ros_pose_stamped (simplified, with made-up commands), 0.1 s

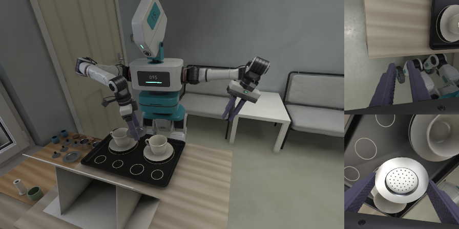R 472 -11 929, -7 16 -98, -94 -33 1, 101. L 401 427 1004, 0 -34 -94, 0 -94 34, 24. Base. Camera 1139 301 1438, -85 -16 -50, -17 98 -3
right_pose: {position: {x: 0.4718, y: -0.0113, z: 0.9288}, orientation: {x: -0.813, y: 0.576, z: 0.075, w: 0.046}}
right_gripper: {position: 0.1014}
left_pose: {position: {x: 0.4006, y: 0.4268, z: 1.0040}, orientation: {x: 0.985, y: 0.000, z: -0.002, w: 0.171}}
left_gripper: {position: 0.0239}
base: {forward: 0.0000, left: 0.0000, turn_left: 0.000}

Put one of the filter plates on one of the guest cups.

right_pose: {position: {x: 0.4720, y: 0.0404, z: 0.9300}, orientation: {x: -0.813, y: 0.576, z: 0.075, w: 0.051}}
right_gripper: {position: 0.0914}
left_pose: {position: {x: 0.4004, y: 0.4267, z: 1.0041}, orientation: {x: 0.985, y: 0.000, z: -0.002, w: 0.172}}
base: {forward: -0.0001, left: 0.0000, turn_left: 0.000}
